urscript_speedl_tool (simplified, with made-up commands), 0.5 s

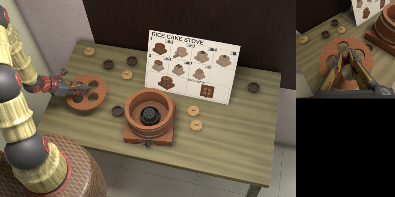R -415 1442 978, 54 75 38, 58 0 -81, 21. Base. Camera 2368, -7 85 53, 100 8 0

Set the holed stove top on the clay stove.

speedl(in_tool([0.170, 0.153, -0.049, -0.09, 0.00, 0.10]), a=5)
rq_move(233)
set_base([0.000, 0.000, 0.000])
